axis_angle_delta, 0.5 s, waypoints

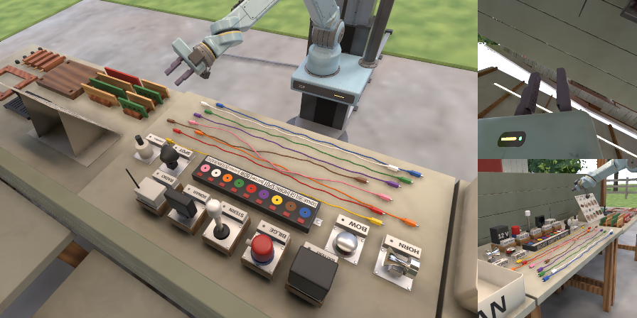R 790 -203 329, 88 -35 -33, 11 81 -57, 28. Camera 1246 317 768, -51 -38 -77, -51 86 -9

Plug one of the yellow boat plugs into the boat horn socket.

position: 7.1 17.8 0.1; rotation: 0.14 -0.23 0.96 26.9
